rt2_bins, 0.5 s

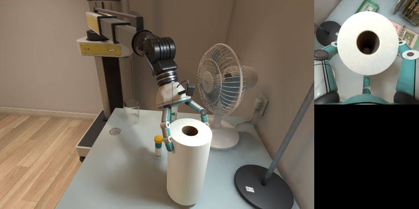R 851 558 957, 49 33 -81, 17 -94 -29, 106, tips 0 -65 147, 60 36 147, -41 24 147. Camera 1218 526 1279, -85 -9 -52, -12 99 1

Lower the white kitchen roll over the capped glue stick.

0 128 128 171 130 125 128 93 128 128 128 128 128 128 128 128 128
